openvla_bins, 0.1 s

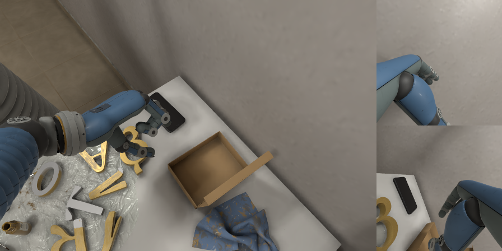R -87 26 668, 58 46 67, 45 -87 20, 43, tips 27 27 198, 27 122 199, 11 70 119, -18 64 106. L -206 -552 386, 91 30 -29, -38 88 -28, 154, tips 26 17 196, 37 -167 198, 7 -168 200, -22 -169 194. Camera 752, 5 -46 -89

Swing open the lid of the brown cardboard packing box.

117 127 135 122 119 121 77 128 128 128 128 128 128 128 128 128 128 128 128 128 128 128 128 128 128 255 128 128 128 128 128 128 128 128 128 128 128 128
